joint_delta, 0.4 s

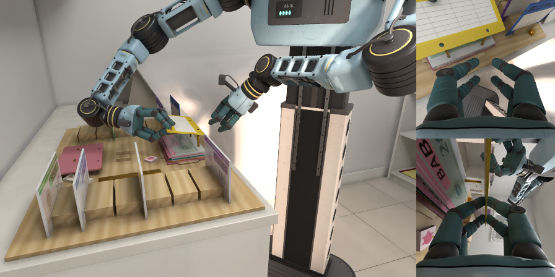R joints 41 61 -81 61 -26 101 39, 319 -292 899, -38 91 -15, -13 11 98, 0, tips 19 -5 130, 19 6 131, -19 5 130, -19 -5 130. L joints 54 0 -112 110 -162 51 -23, 174 -219 886, 6 -70 -71, -91 -34 25, 19, tips 19 18 131, 19 -18 131, -19 -18 131, -19 18 131. Torso joints 768. Base. Camera 894 213 1140, -79 -51 -34, -54 84 -2

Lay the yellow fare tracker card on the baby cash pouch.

R497487500480503511492500t500532475i500454450m500456453r500544453 L500500500500501500500501t500500500i500500500m500500500r500500499 B500500500
